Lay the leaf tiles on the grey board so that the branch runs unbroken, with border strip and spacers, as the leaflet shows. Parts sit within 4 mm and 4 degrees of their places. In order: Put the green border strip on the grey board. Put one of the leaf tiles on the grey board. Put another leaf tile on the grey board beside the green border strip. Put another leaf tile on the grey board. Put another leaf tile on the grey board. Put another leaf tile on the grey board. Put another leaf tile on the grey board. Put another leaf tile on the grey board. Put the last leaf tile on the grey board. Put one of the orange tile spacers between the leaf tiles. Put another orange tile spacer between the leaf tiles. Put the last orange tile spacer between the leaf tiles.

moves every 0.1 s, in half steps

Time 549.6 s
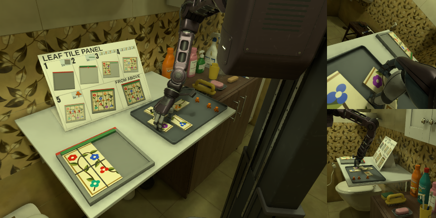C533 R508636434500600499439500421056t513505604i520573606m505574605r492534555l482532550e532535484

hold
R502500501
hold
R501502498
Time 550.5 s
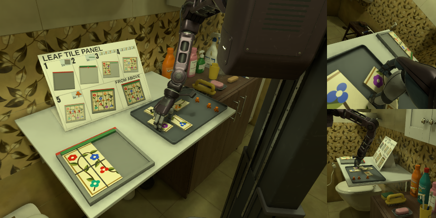C533 R508637434500600499438499421056t512505604i519573606m505573605r492534555l482532550e533535483

Rt500505500i500496500m500495500
R501502498
hold
Rt500505500i500502500m500495500
Rt500505500
Rt500505500m500495500
Rt500505500m500499500
Rt500501500
Rt500506500i500498500m500497500
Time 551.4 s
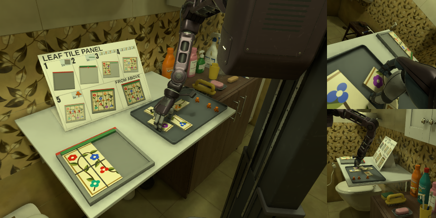C533 R509637434500600499438499421052t512508604i519574606m505572605r492534555l482532550e533535484

Rt501512499i500495500m500494499r500500498l501501498
Rt501516498i500493500m500492499
Rm500492499r500500498
Rt501517498i500494499m500491499r500500498l500500498
Ri500494499r500500498
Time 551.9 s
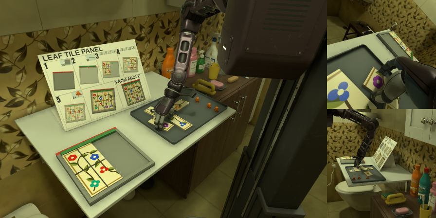C533 R509637434500600500439500421046t512511604i520569605m506569605r492534552l482533547e533535484

R497500495r500500498l500500498
R497500495i499494500r500500498l500500498
hold
Rr500500498l500501498
R497498495
R497494495r500501498
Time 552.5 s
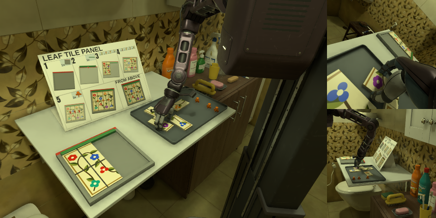C533 R509637434500600500439500421045t512511604i519569605m506569605r492534549l482534544e533535484

R499488496
R501480496
R499480496
R499488496m500491498r500501499l500501499
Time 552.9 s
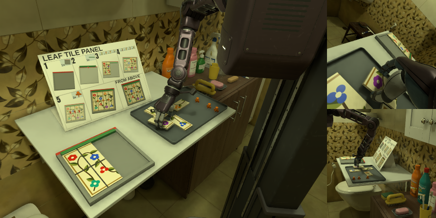C533 R508634434500600500439500421045t512512604i519569605m506570605r492535548l482534544e533533484

hold
hold
hold
R499486497
